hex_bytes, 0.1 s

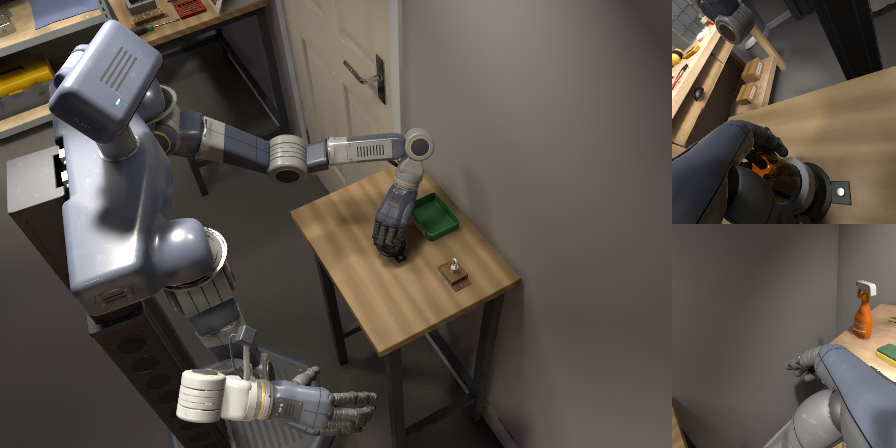R -89 946 440, 50 68 54, 81 -15 -56, 96, tips 15 -12 123, 21 106 124, 4 106 125, -13 107 122, -28 104 102. L 11 1149 920, 0 100 0, 56 0 83, 67, tips 15 -6 125, 21 -88 126, 4 -87 125, -13 -88 122, -27 -89 109. Base. Camera 1197, -8 76 64, 99 10 0

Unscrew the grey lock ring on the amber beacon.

8008008008008008000008008008008008008008008008008008008008008008008008008008008008004E9800800800800800800800800800800800800800800800800800800
